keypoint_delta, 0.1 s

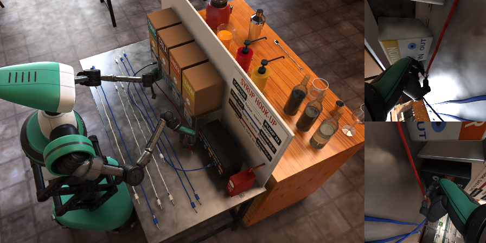R 36 1354 734, 13 67 -74, 95 13 28, 2, tips 18 36 106, 19 60 107, 7 45 63, -10 42 56, -22 42 51. L -194 1355 1231, -46 68 57, -84 -12 -53, 1, tips 18 -36 106, 19 -59 108, 7 -45 63, -10 -42 56, -22 -42 51. Base. Camera 2192, 0 83 56, 100 0 0

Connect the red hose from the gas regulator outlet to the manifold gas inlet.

R470463503531497502521495503t500509494i501490495m500501498r500500500l500500500 L482463476522495523516493515t501491494i502509495m500499498r500499499l500499499 B500500500
